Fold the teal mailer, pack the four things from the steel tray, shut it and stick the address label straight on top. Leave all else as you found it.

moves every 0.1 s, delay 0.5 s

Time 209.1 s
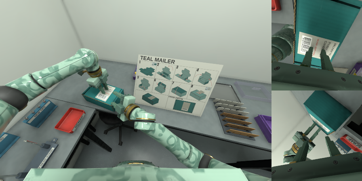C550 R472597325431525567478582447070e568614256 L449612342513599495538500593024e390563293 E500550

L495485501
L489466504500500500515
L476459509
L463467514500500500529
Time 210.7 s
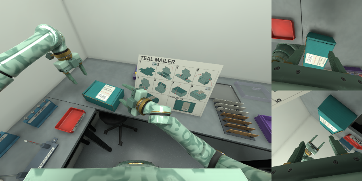C550 R479591326431525567478582447070e573612257 L418593353513599494538500593069e383551290 E500550

R500500500
hold
hold
hold
hold
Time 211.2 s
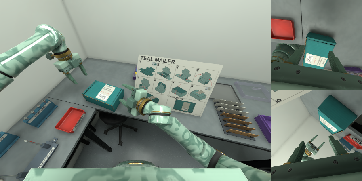C550 R479591327431525567478582447070e572612257 L418593353513599495538500593069e383551290 E500550

hold
hold
hold
hold
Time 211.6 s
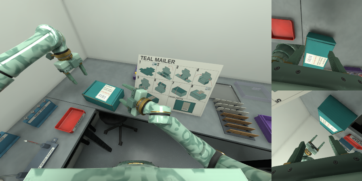C550 R479592327431525567478582447070e573612257 L418593353513599495538500593069e383551290 E500550

hold
hold
hold
hold
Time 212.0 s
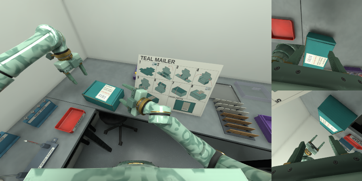C550 R479592327431525567478582447070e573612257 L418593353513599495538500593069e383551290 E500550

done
